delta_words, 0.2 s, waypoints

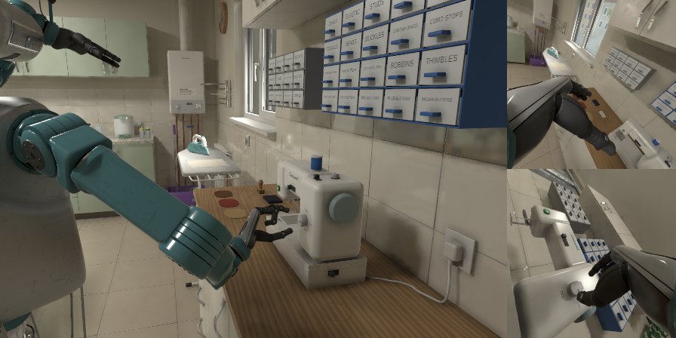R 86 329 863, 97 0 25, -13 -84 53, 24, tips 16 20 124, 15 75 126, 7 44 65. L -419 -98 1043, 88 47 -6, -2 -9 -100, 96, tips 15 12 123, 21 -106 124, 4 -106 125. Camera 503, 0 21 98, 100 0 0

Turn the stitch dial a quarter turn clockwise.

R left 30 up 10 near 10 tipaway 0 open 18t499487500i500512499m499499507 L right 0
